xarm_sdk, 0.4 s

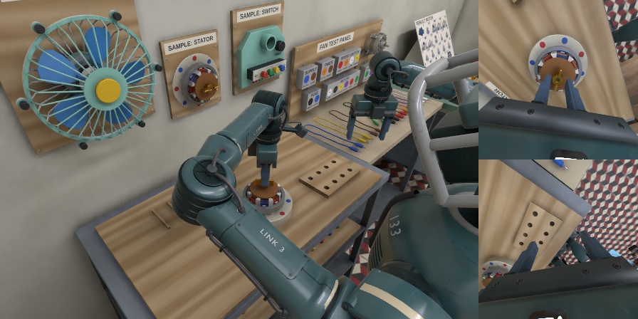R 369 -331 158, 0 0 -100, -71 -71 0, 84. L 462 -1 127, 0 0 -100, -71 71 0, 28. Base. Camera 39 463 642, 60 -54 -59, -67 -74 -1
right.set_servo_cartesian([368.5, -331.2, 158.4, -180.0, 0.0, -45.1])
right.set_gripper_position(652)
left.set_servo_cartesian([461.8, -0.9, 126.6, -179.8, 0.2, -135.1])
left.set_gripper_position(217)
base.move(0.0, 0.0, 0.0)

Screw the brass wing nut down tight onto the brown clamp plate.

right.set_servo_cartesian([368.6, -331.2, 158.3, -180.0, 0.0, -45.1])
left.set_servo_cartesian([461.8, -0.8, 132.7, -179.8, 0.2, -135.1])
base.move(0.1, 0.0, 0.0)
